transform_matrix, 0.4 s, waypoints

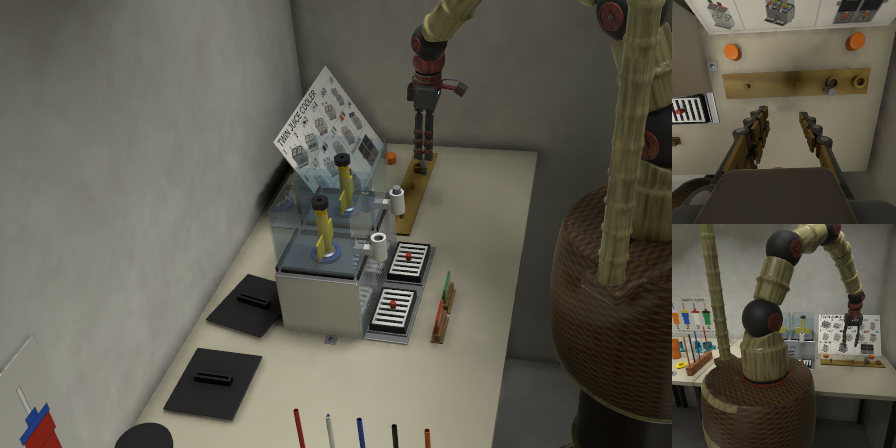R 666 28 162, 4 5 -100, 63 -77 -1, 50. Base. Camera -666 1104 1164, 70 -42 -58, -57 -82 -10
matrix: 0.773 0.633 0.038 0.666 0.632 -0.774 0.046 0.028 0.059 -0.011 -0.998 0.162; gripper: 0.050
base: 0.000 0.000 0.000

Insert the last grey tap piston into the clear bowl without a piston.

matrix: 0.777 0.627 0.056 0.756 0.626 -0.779 0.048 -0.038 0.074 -0.003 -0.997 0.100
